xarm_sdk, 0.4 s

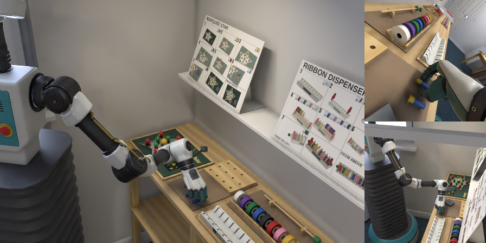R 231 -608 21, -1 -1 -100, -74 -67 1, 26, tips 14 26 124, 23 67 126, 6 67 125, -10 40 66, -22 39 59. Base. Camera -1136 -769 1160, 86 15 -49, 17 -98 1
arm.set_servo_cartesian([230.5, -608.2, 20.7, 179.3, 0.0, -47.6])
arm.set_gripper_position(228)
arm.move_thumb(14.4, 26.4, 123.9)
arm.move_index(23.4, 67.2, 125.6)
arm.move_middle(6.0, 67.1, 125.1)
arm.move_ring(-10.0, 40.2, 66.1)
arm.move_little(-21.7, 39.1, 59.3)
base.move(0.0, 0.0, 0.0)

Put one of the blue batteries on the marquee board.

arm.set_servo_cartesian([230.6, -608.3, 20.3, 179.3, -0.1, -47.5])
arm.set_gripper_position(133)
arm.move_thumb(15.4, 31.6, 124.1)
arm.move_index(23.4, 60.2, 125.7)
arm.move_middle(6.0, 62.1, 125.1)
arm.move_ring(-10.0, 40.2, 66.0)
arm.move_little(-21.3, 39.1, 58.9)
